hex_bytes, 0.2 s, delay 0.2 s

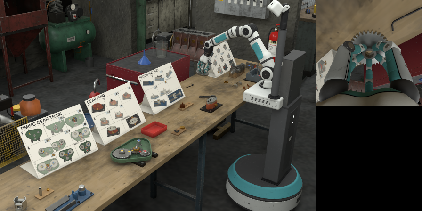R 392 1133 3275, -17 97 16, -78 -23 59, 31, tips 0 -24 147, 24 -7 146, 13 19 147, -13 18 147, -22 -7 147. Base. Camera 1247, 0 41 91, 100 0 0

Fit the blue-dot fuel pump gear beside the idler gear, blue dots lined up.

95C77478C6948578E2E6A800800800800800800800800800800800800800800800800800800
